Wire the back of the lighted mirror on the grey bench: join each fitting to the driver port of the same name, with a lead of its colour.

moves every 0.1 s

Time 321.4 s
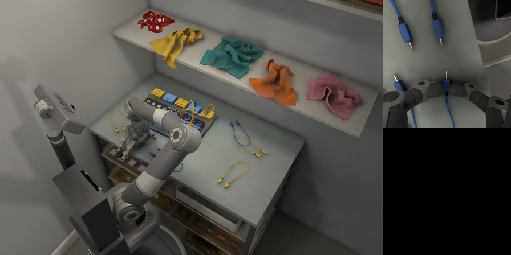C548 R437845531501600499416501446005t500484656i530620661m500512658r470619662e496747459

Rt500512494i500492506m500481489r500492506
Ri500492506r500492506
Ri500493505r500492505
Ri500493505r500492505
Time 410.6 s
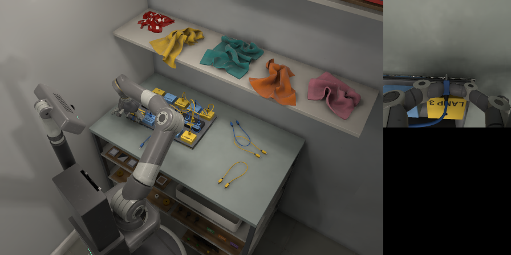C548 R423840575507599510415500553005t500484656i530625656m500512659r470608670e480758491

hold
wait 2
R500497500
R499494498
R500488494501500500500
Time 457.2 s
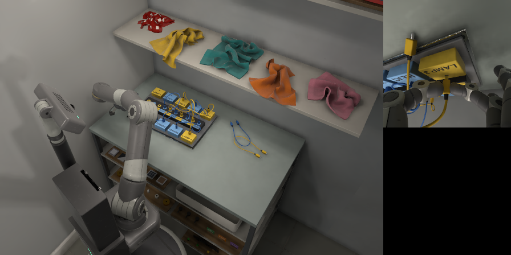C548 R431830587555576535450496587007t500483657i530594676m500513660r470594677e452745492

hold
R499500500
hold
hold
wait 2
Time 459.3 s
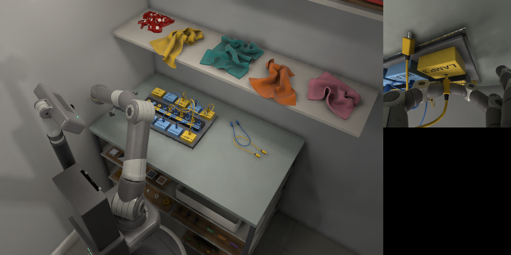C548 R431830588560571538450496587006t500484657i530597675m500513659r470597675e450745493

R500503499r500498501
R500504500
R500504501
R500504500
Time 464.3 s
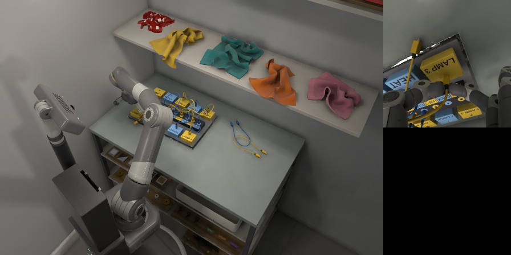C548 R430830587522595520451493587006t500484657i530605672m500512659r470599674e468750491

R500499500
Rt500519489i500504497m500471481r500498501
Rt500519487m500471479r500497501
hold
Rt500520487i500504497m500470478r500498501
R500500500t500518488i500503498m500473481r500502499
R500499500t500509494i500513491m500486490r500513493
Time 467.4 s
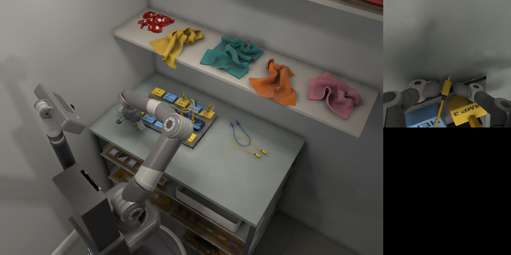C548 R426843569500596529437477574020t500477658i530624657m500520660r470624657e489751477

hold
hold
R501500500t500504500m500496500
R501499501t500505500m500495500
Rt500505500
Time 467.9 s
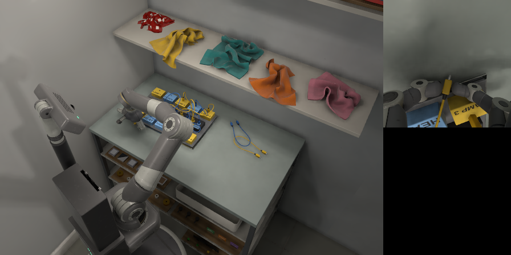C548 R427843569500596529437477574015t500480658i530624657m500518660r470624657e489751477

Rt500504500m500495500
Rt500504500m500499500
Rt500503497i500498502m500493496r500499502
Rt500507494i500493506m500485491r500496504
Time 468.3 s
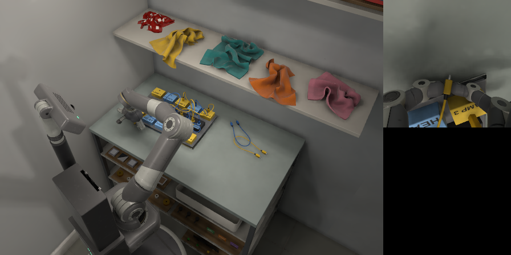C548 R427843570500596529437477574009t500483658i530624658m500515660r470624657e489751477

Rt500511492m500478486r500493506
Ri500492506m500480488r500493506
Rt500511494i500492506m500480488r500492506
Ri500492506r500492506
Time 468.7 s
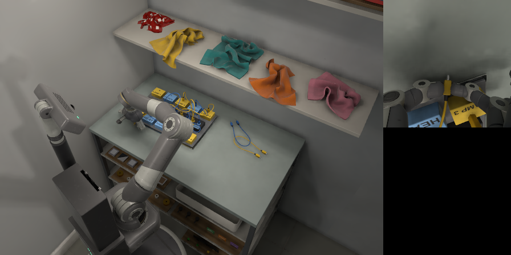C548 R427843570500596529437477574006t500484656i530615664m500514659r470617663e489751477

Ri500492505r500492506
Ri500492505r500492505
R499497499i500492505r500492505
R499493497i500492505r500492505
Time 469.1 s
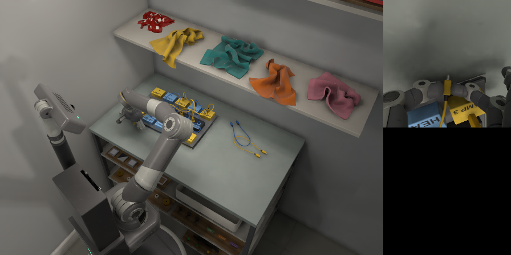C548 R426842569500596529437477574006t500484656i530604672m500514659r470606671e489751476

R498487495500500499500i500492504m500479488r500492504
R499481493500501499500e497492492
R503473491500503499500i500496502r500496502e497489487
R509467490499505498500i500496502r500495502e494484482
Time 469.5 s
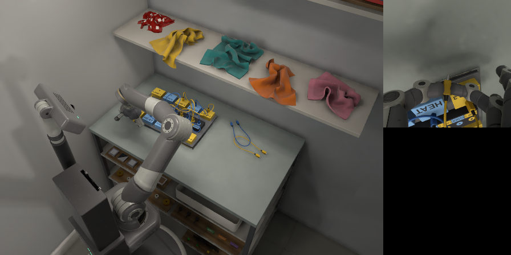C548 R427832566502596529439478576006t500484656i530597675m500513659r470599675e487747472

R513460488498507497500e490480478
R517455487498509496500e488478475
R519453486498510496500e486478475
R519454489498511495500e482479478
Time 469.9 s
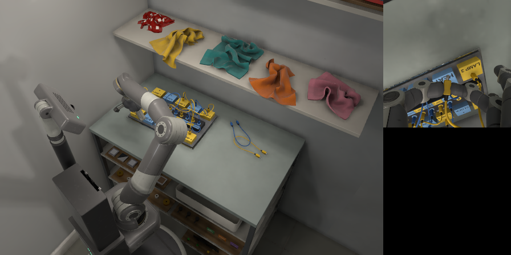C548 R435812560511596526449483584006t500484656i530595677m500513659r470595676e483738461

R520461500499514493500
R520469512501516491500
R518480522501516489500t500513493m500479487e472495518
R516488527502516488500e475503530
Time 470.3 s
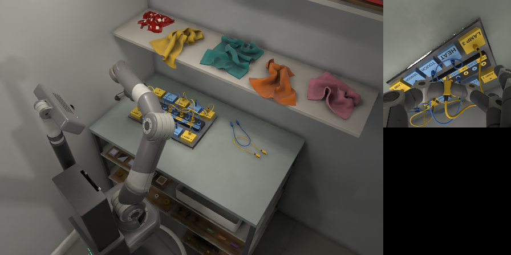C548 R443800566529593522468488594006t500484656i530595677m500513659r470595676e471732462

R516493530502516488500
R514494529502515488500
R513496528501515488500
R514497529501515488500
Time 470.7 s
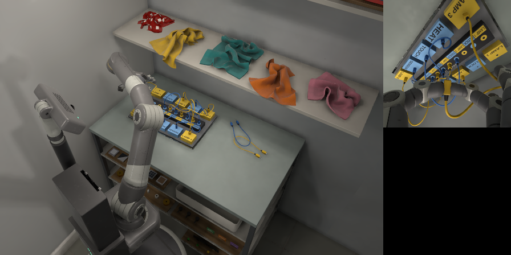C548 R451798578549586513489491599006t500484656i530595677m500514659r470595676e460736477

R514504530501515488500
R514514531500516486500
R513528530499516486500
R510540525499514487500e475541544
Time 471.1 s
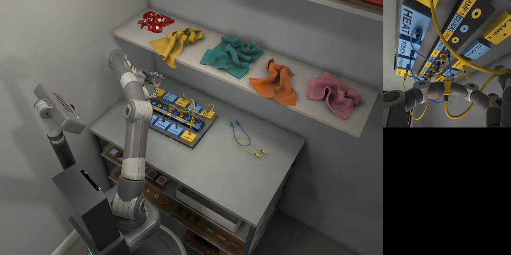C548 R457806590565576498512492599006t500484656i530595677m500514659r470595676e448748496

R509546518499512489500e482541536
R508547513499509492500e488536528
R507539508500505494500
R505527503500502497500
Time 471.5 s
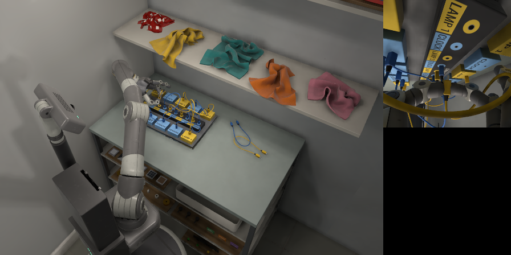C548 R461824595572568489523492597006t500484656i530595677m500514659r470595676e442764509

R503516500
hold
hold
R500499500
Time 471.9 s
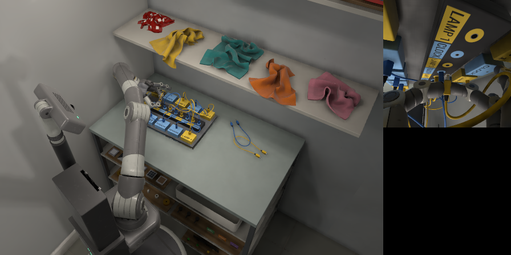C548 R461826595572568489523492597006t500484656i530595677m500514659r470595676e443765510

hold
Ri500513493r500513493
R500500500
Ri500513492r500513493
Ri500513492r500513492
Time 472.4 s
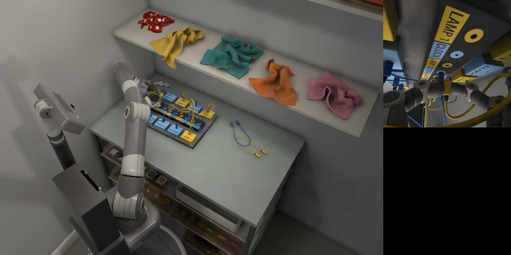C548 R461827595572568489523492597006t500484656i530608669m500514659r470608669e443765510

Ri500513491r500513491
Ri500512491r500512491
Ri500511491r500511491
Ri500508493
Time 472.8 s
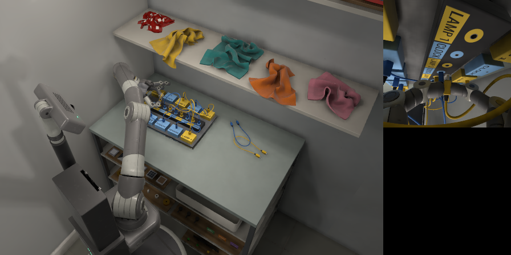C548 R461827595572568489523492597006t500484656i530624658m500514659r470623658e443765510

hold
hold
hold
R499503500
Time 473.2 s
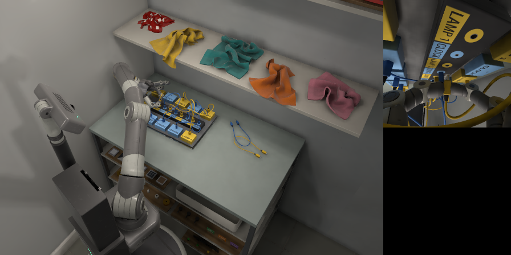C548 R461827595572568489523492597006t500484656i530623659m500514659r470625656e443765510

R499507500
R498509500
R499509500
hold
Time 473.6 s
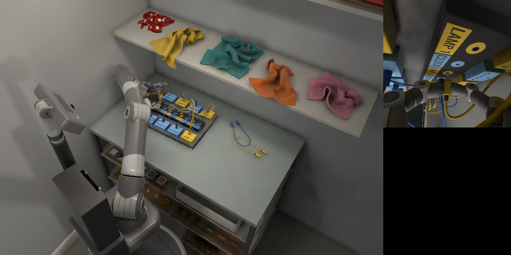C548 R460830595572568489523492597006t500484656i530623659m500514659r470625656e443767511

hold
R500500499
hold
hold
R500501500
